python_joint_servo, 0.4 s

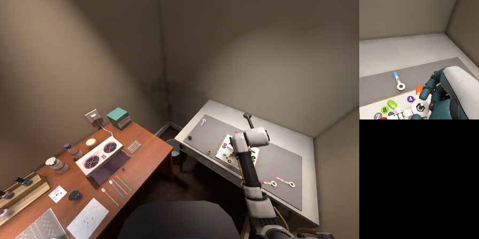R joints 6 18 111 -14 -88 86, 464 -393 959, 42 10 -90, 21 -98 -2, 13, tips 18 27 107, 17 66 108, 6 44 68, -10 41 60, -21 40 55. Torso joints 411. Base. Camera 75 -6 1516, 70 -1 -71, -2 -100 0
arm.servo_j([0.105, 0.314, 1.944, -0.247, -1.538, 1.509])
arm.gripper.move(0.013)
arm.move_thumb(0.018, 0.027, 0.107)
arm.move_index(0.017, 0.066, 0.108)
arm.move_middle(0.006, 0.044, 0.068)
arm.move_ring(-0.010, 0.041, 0.060)
arm.move_little(-0.021, 0.040, 0.055)
torso.move(0.411)
base.move(0.000, 0.000, 0.000)

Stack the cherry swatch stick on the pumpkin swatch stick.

arm.servo_j([0.062, 0.291, 1.869, -0.276, -1.426, 1.543])
arm.gripper.move(0.000)
arm.move_thumb(0.018, 0.029, 0.105)
arm.move_index(0.018, 0.062, 0.107)
arm.move_middle(0.006, 0.044, 0.067)
